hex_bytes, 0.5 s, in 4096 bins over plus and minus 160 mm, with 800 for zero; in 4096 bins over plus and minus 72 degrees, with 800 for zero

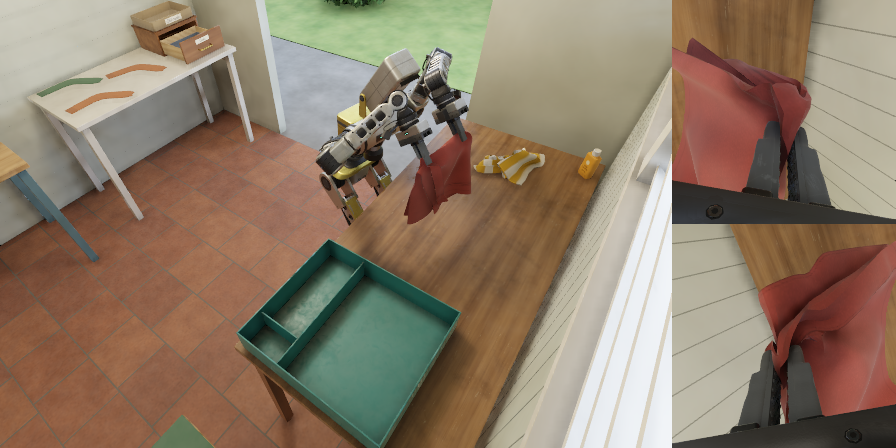R 246 789 968, 42 74 -51, -48 67 57, 8. L 381 790 1083, 42 75 -51, 48 -67 -57, 8. Base. Camera 1180, -4 74 67, 100 5 0

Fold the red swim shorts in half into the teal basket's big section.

80D8007FA800800800F3F7F17FF801800800800F2F43A83A72D
